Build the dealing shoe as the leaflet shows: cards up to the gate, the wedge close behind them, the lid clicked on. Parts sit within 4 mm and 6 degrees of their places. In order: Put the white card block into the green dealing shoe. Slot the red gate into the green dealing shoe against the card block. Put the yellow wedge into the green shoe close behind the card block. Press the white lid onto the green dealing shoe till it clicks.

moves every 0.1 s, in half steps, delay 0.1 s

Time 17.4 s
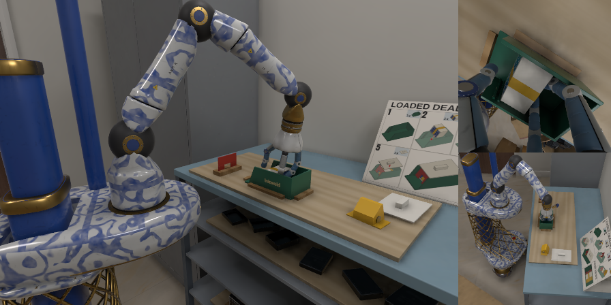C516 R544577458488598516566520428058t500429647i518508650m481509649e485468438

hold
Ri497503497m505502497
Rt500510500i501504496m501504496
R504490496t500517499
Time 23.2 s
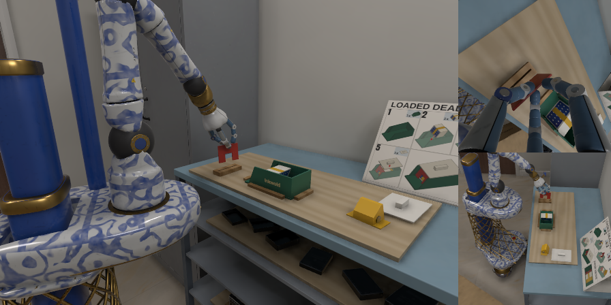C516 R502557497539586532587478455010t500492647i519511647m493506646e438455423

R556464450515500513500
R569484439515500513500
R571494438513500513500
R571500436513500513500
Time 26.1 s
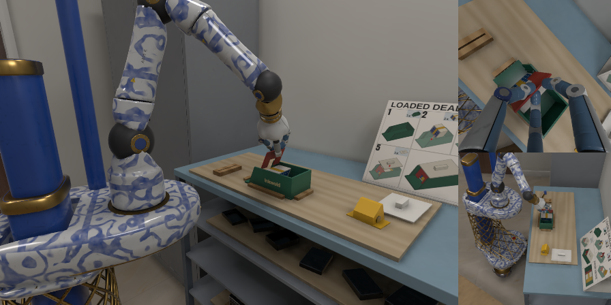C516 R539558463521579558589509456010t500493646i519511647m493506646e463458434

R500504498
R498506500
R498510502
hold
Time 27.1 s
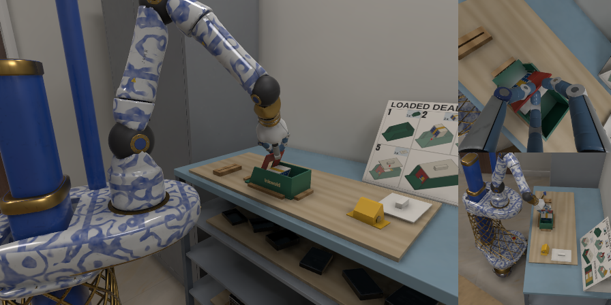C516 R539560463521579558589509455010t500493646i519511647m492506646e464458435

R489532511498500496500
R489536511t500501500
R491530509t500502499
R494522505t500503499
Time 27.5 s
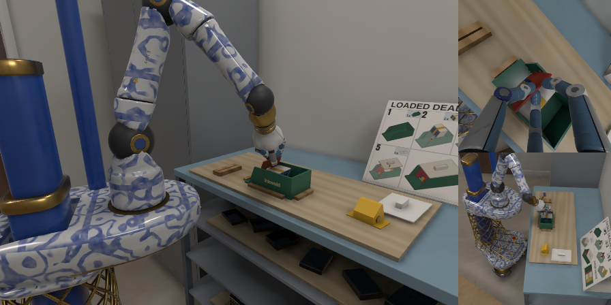C516 R536568465523579557589506455010t500492647i519511647m492506646e467460437

Rt500505498
R498504500t500506497
R500500500t500507497
hold
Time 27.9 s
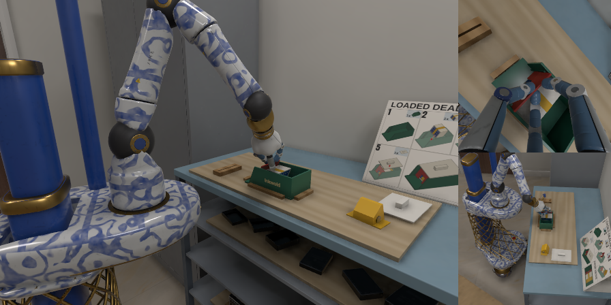C516 R536570466523579557589506455010t500492647i519511647m493506646e467460438

Rt500494499m495503500
Rt500494499
Rt500494499m495502500
Rt500493500m495502500
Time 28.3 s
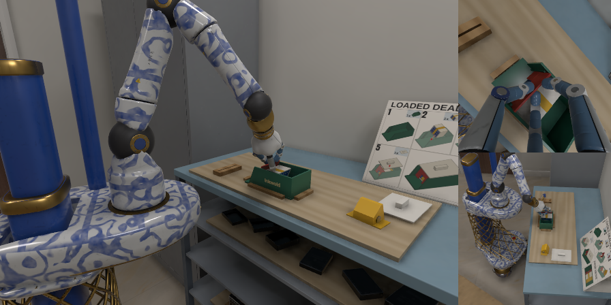C516 R536570466523579557589506455015t500488645i519511647m490508645e467460438

Rt500493501m495502500
Rt500496501m494502500
Rm492503502
Rm491503503
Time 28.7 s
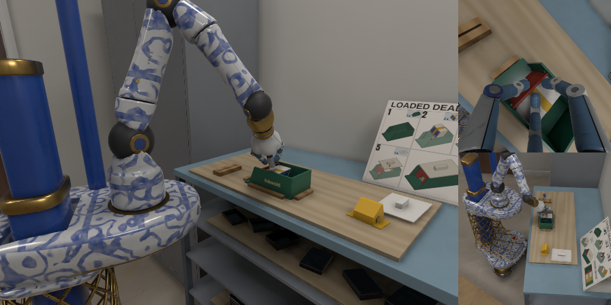C516 R536569466523579557589506455022t500481646i519511647m487509644e467460438

Rm493502503
Rm495501503
Rm497500502
Rm498499502
R500502500m499499502
R500500500t500496500m493503502
R504486496t500490500i505503500m485507502
R509468493500500502500t500485500i510506499m478511501
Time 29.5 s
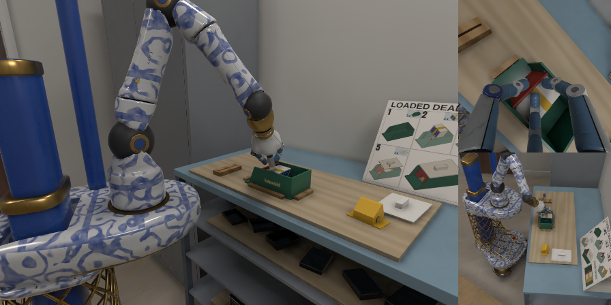C516 R536568465523579557589506455028t500477646i520512647m482511646e466460437

R511442489499506508500t500483500i514508500m480511500
R515426485499516514500t500483500i516509500m485509500
R522438480499524518500t500483500i516509500m487508500
R528462474496528522500t500483500i517509500m487508500
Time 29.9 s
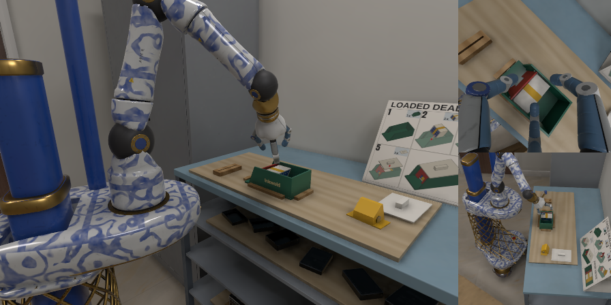C516 R539555462522581554583514446072t500456647i537522647m461522647e460457432

R534480473496528524500t500482500i517509500m485509500
R539490469496530522500t500482500i516509500m484509500
R539496465496532522500t500484500i515509500m485509500
R539500465496530520500
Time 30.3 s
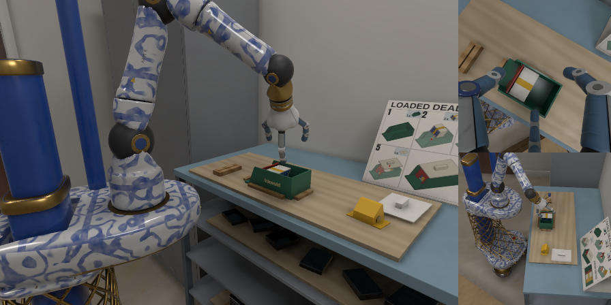C516 R547552455518586547565525428117t500433647i557533647m443533647e465459436

R541500463494532520500t500495500e540520531
R539500465494532520500
R539500467495532518500
R539500465495532516500
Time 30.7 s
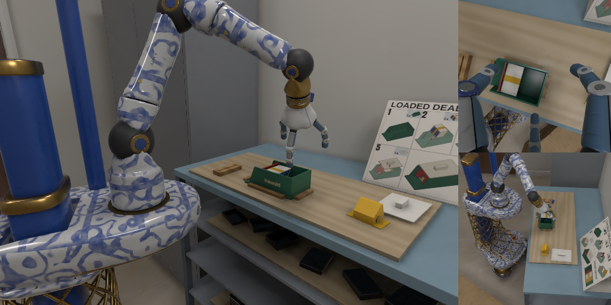C516 R556552446515591540542530414127t500428647i562536647m438536647e475464442

R539500463495532516500
R539498465495532516500
R541498465493534515500
R541500465493534515500
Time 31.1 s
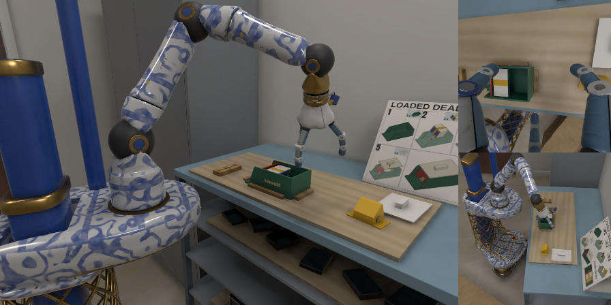C516 R565552438512594532515530406128t500428647i562536647m438536647e484470445

R539500465493534513500
R539500465493534511500
R539500467493534511500
R539500465493534511500
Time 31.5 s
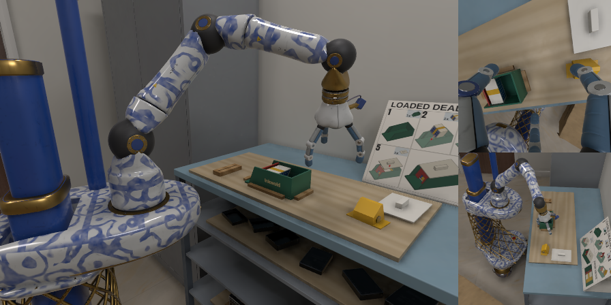C516 R573552430509597524486525404128t500428647i562536647m438536647e494477446

R539500463493534511500
R539500465491534511500
R539500467491534509500
R539502465491534507500
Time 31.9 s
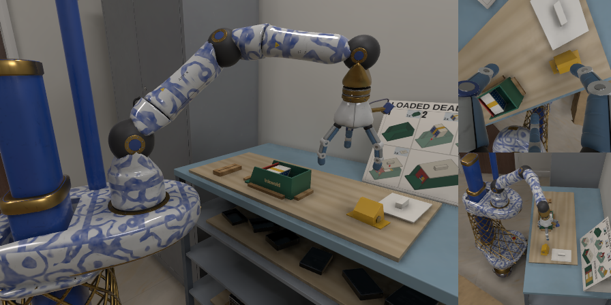C516 R582552422505599516460517410128t500428647i562536647m438536647e504486444

R539504465491536507500
R537508467491536507500
R535514469489534507500
R532522473490534505500
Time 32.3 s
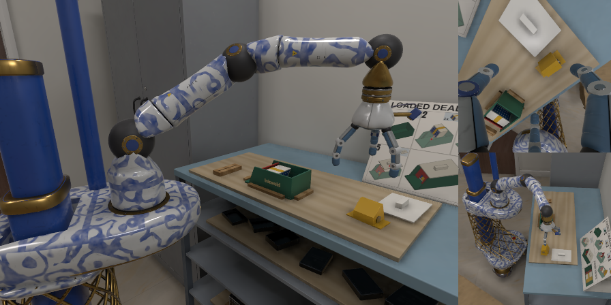C516 R590554415502600508436508423128t500428647i562536647m438536647e513496438

R524542480492534503500
R515558487492530503500e519542508
R506556495492522503500
R502542500496514502500
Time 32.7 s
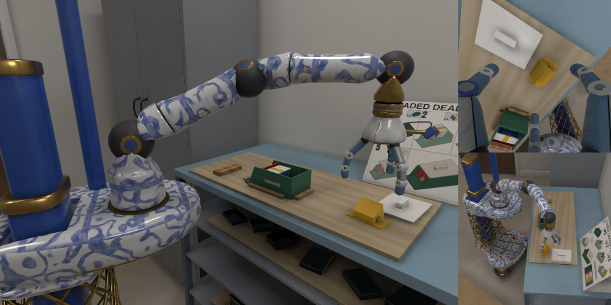C516 R593565411499600501420500439128t500428647i562536647m438536647e517505438

R500520500498506500500
R500506500
hold
hold
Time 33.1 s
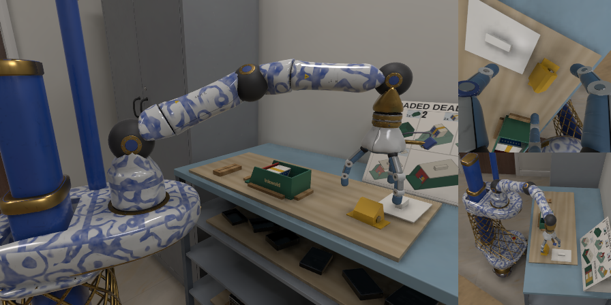C516 R593568411499600501419500442128t500428647i562536647m438536647e518506439

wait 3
R498512498500502498500
R498526498
R498530498
R498528496
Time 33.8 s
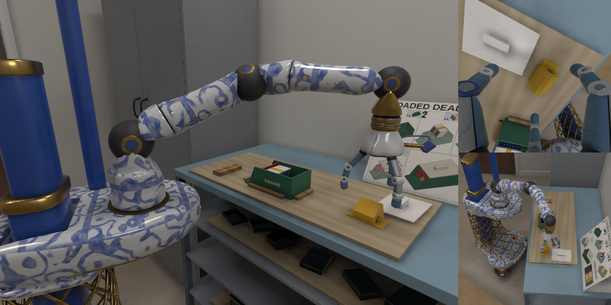C516 R593572411500600501418501442128t500428647i562536647m438536647e518507440

R498518498
R500506500500500498500
hold
hold
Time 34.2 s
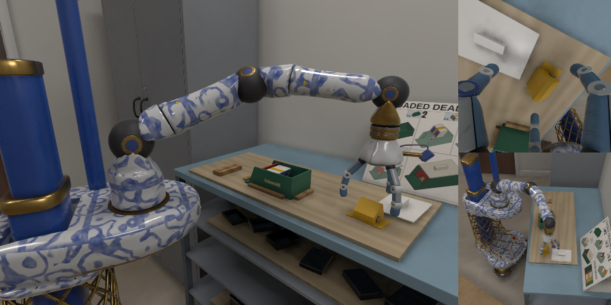C516 R593575411501600501418501442128t500428647i562536647m438536647e518507441

Ri492496500m508495500
Ri478488503m522487503
Ri478487502m522487502
Ri485491503m514491503
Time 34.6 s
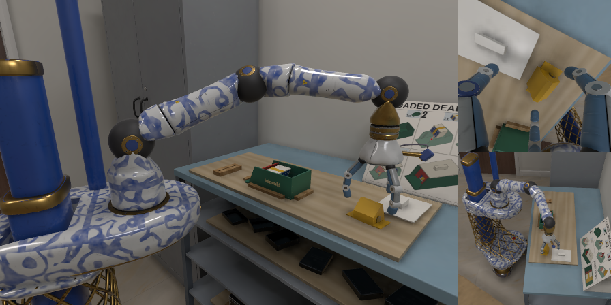C516 R593575411501600501418501442102t500428647i545527649m455526649e518507441

Ri486492502m513492502
Ri487492502m513493502
Ri485491500m515492500
Ri484491499m515491499
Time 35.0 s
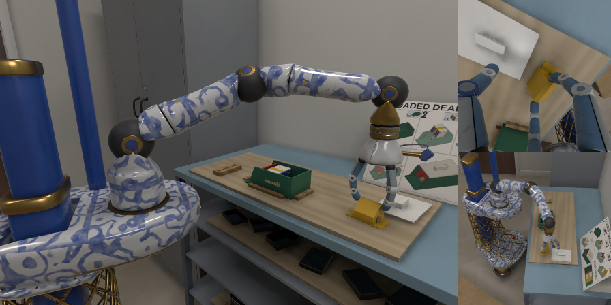C516 R593575411501600501418501442081t500428647i532518652m467519652e518507441

Ri482490497m517491498
Ri482493497
Ri483495496m516496497
Ri483497496
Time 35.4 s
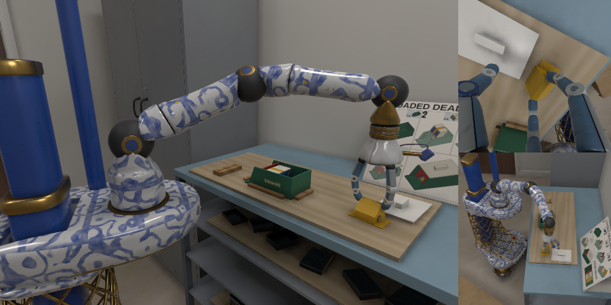C516 R593575410501600501418501442078t500428647i531513653m468515653e517507441

R500500502
R500492502
R500484500
R500472498500498500500
R500460500500492500500
R498434502500484500500
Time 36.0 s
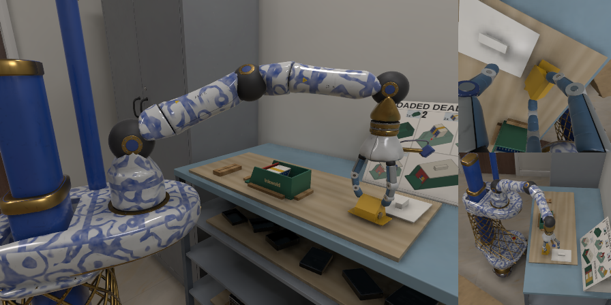C516 R593569411501600501420501440078t500428647i531513653m468514653e517505440

R496414504500476500500
R487422509500470498500
R476442518502466498500
R470462528502464498500e471464532
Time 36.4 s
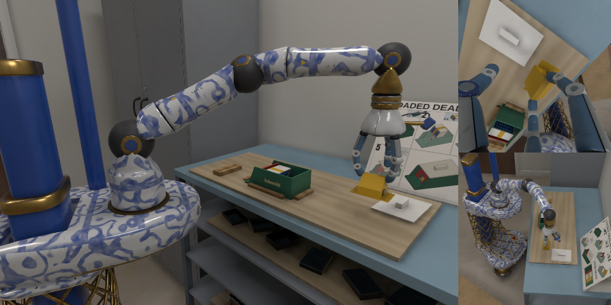C516 R591555412502600501432503427078t500428647i531513653m468514653e513497439

R465476531500464498500
R463488533500464498500
R459494533500464498500
R459498533500464500500
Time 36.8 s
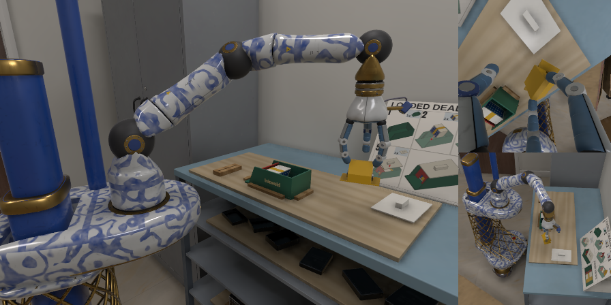C516 R584551419504600503455505411078t500428647i531513653m468514653e504488448

R461498537500464500500
R461498535500464498500
R459498535500464498500
R459498535498464498500
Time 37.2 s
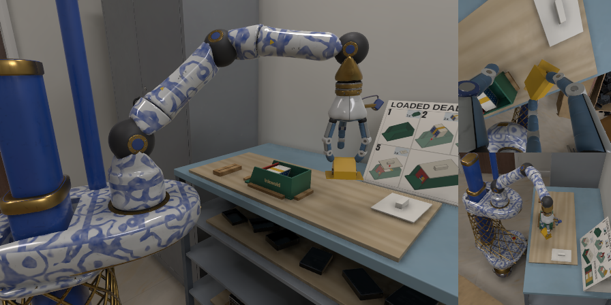C516 R575551427505600504482505402077t500428647i530513653m468514653e495480453

R461498535498466498500
R459498535500464498500
R459496535500464498500
R461496533498464498500
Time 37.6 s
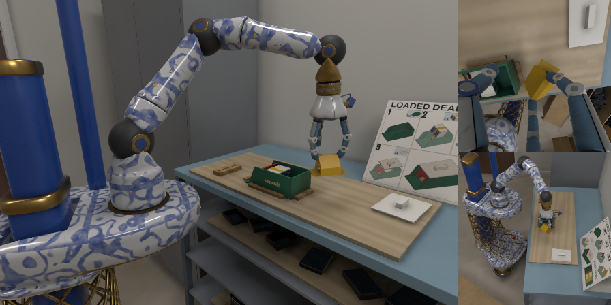C516 R566551435506600505510505401077t500428647i530513653m468514653e484473455

R461498535498464498500
R461498535500466498500
R459498535500466498500e458478497
R459498535498464496500
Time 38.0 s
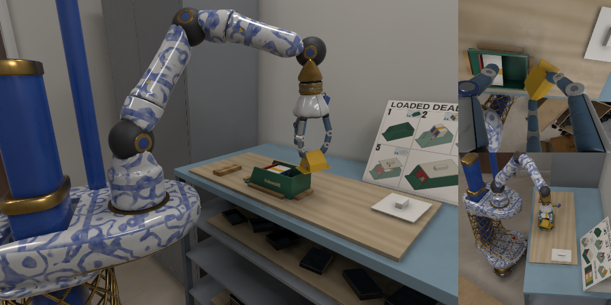C516 R558551443507600506536503407077t500428647i530513653m468514653e475467454

R461500535498464496500
R463502531498466498500
R467506529498468498500
R476512520500476498500
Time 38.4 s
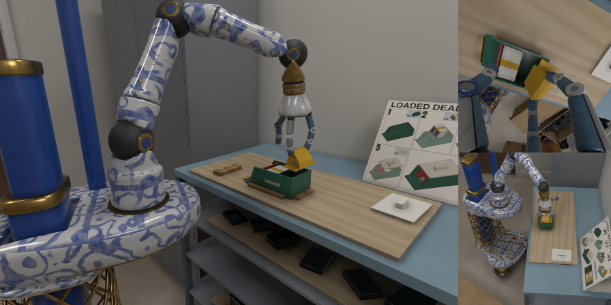C516 R549551450508599507560501420077t500428647i530513653m468514653e466463451

R487516509500486500500
R498510502500494500500
R500502500500498500500
R498498500
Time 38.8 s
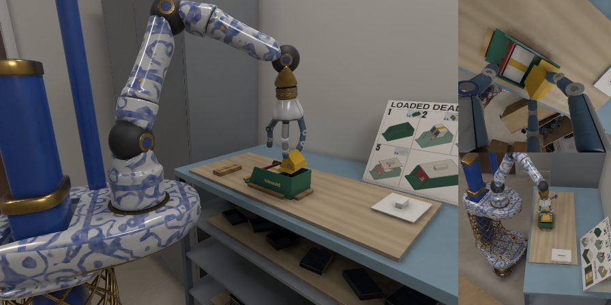C516 R547554452509599508567500426077t500428647i530513653m468514653e466463450

hold
hold
hold
hold
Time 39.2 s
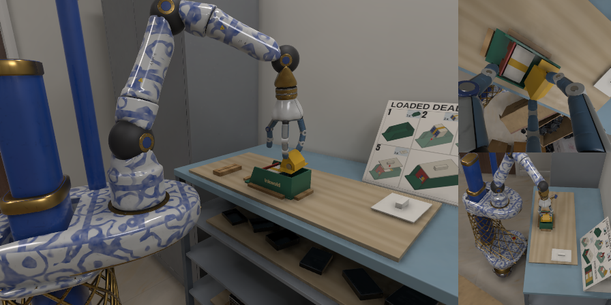C516 R547554452508599508567500426077t500428647i530513653m468514653e466463450

R502504502496500498500
R502510504
R500512504496500498500
R500512500
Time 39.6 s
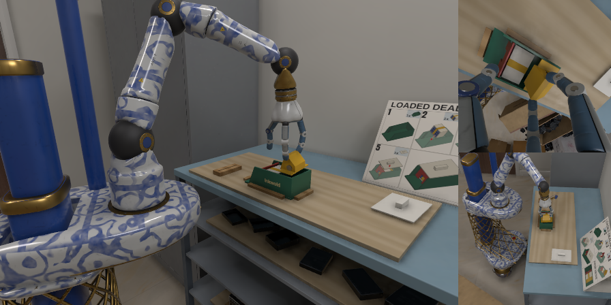C516 R547556453510599505567498426077t500428647i530513653m468514653e466463452

R498510498
R496508496
R496508498500500502500
R500508502498500504500
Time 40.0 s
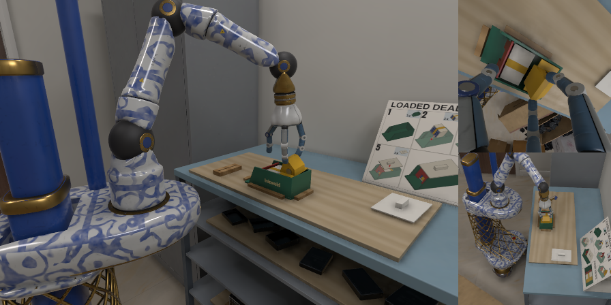C516 R546559452509599505567498426077t500428647i530513653m468514653e466464452

R504508504494500505500
R505510506491500507500
R503512508491500507500
R499516510493500507500
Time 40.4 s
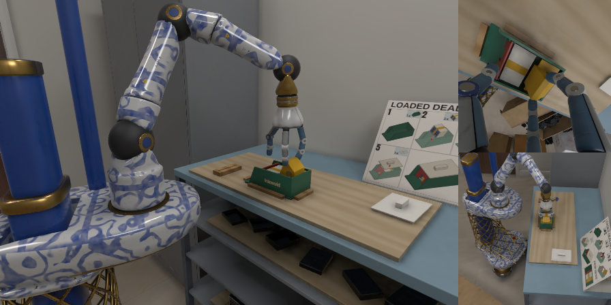C516 R547561454504600500567497426077t500428647i530513653m468514653e470467457

R495526510
R491536511
R487536513
R487528513
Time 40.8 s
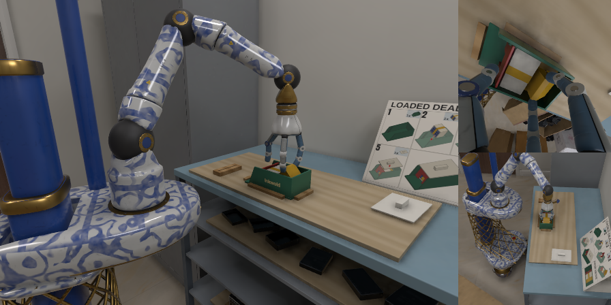C516 R545568456502600498567497426077t500428647i530513653m468514653e472469460

R489518511
R491508507
R496502504
R498498502
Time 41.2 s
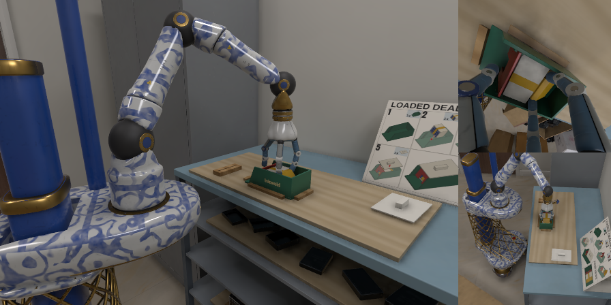C516 R544571458502600498567497426078t500428647i530513653m468514653e471469461

hold
hold
Ri503502499m500501499
Ri505504498m499502498
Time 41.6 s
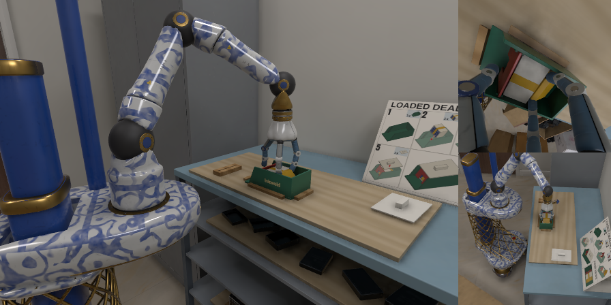C516 R543571458502600498567497426079t500428647i531514653m467514653e471469461

Ri505505497m500503497
R500500500i505505498
Rm500500501
Ri503501502
Ri499496503
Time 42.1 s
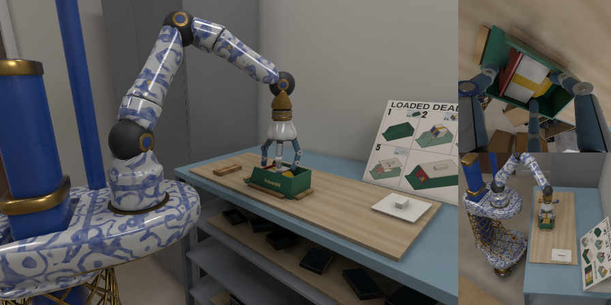C516 R543571458502600498567497426082t500428647i533518649m467517651e471469461

Ri494492502
Ri493490502m500499500
Ri496495501
Ri501502499m500500499
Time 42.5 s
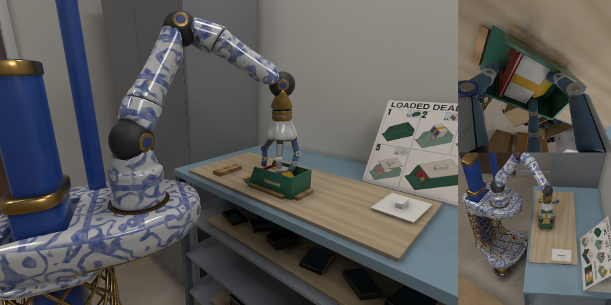C516 R543571458502600498567497426078t500428647i530512653m467516652e471469461

Ri508508497
R500498500t500512500i488498496m511497495
R502484500t500518500i484494495
R504466498500502500500t500520500i488495496e490496499
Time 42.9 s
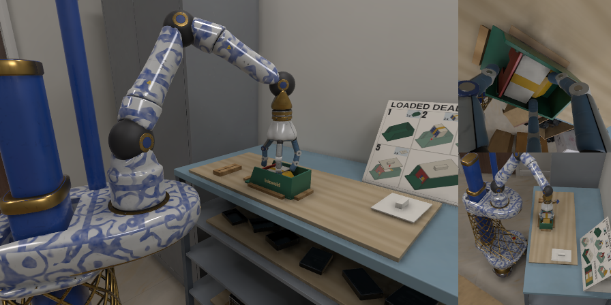C516 R544570458502600498567497426061t500439647i523512650m475513648e470469461

R510452495502510498500t500516500
R521448490506518495500t500512500
R538466479509526491500t500512500
R550486472511532491500t500512500
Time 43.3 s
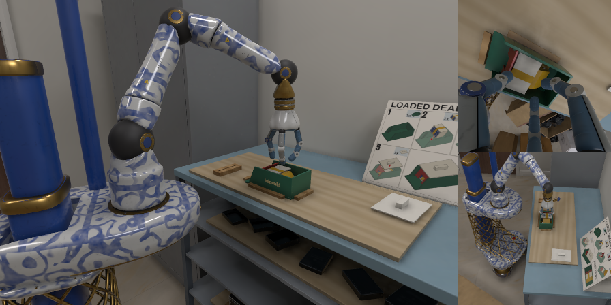C516 R547561456505600501560498420045t500455647i518510647m478512647e469467458

R557496471513534489500t500513500
R559498469515532489500t500513500
R557500469517532489500t500504498i498499498m506497498
R557502471517532489500t500512495i486492492m517490492
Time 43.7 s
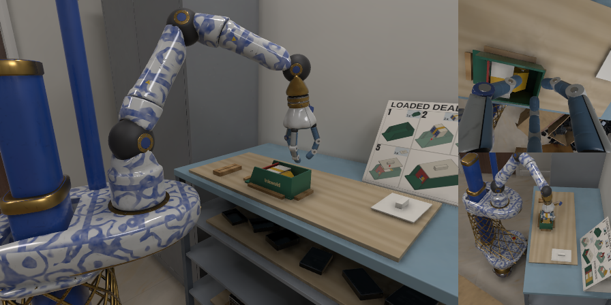C516 R561560449515598510535505407033t500471647i518510646m479512646e477470457

R557500469517532489500t500503500i504502500m499501500
R557500469517532491500i507504502
R559500471519530492500t500498502
R559502471519530492500
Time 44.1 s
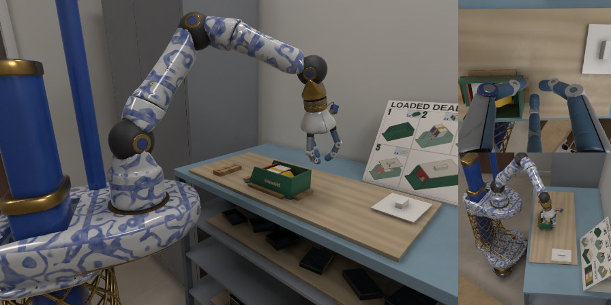C516 R572560444522596517515514402030t500475646i519511646m481511645e486474453

R557500469521532494500
R557500471523532494500
R557502471521530494500
R557500471521528494500
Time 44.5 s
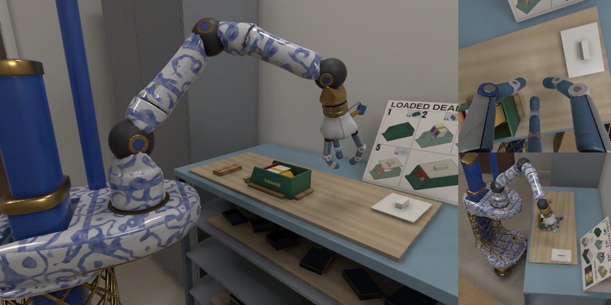C516 R585560437531592525493529405034t500475646i521512646m478513646e495478448

R559500469524530496500e540528475
R559502469524530496500e540530475
R559502471524528496500e538530471
R557502471524528496500
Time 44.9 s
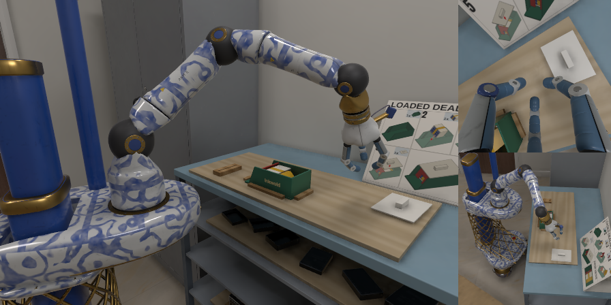C516 R598560431540586532473545415034t500475646i521512646m478513646e504485442

R557502471526528498500
R554506472526526498500
R552514472528526498500
R546524476528526500500
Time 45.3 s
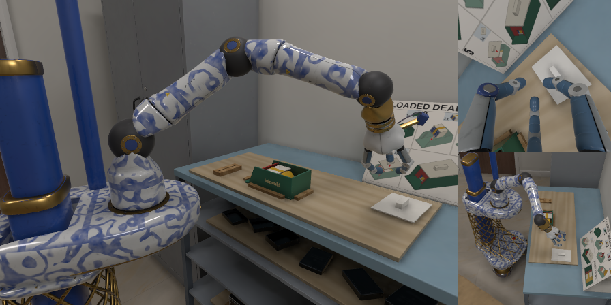C516 R611561424547579540458560432034t500475646i521512646m478513646e512493434

R534546483526524500500
R521562490522520500500
R510558495516514499500
R502546498510510499500
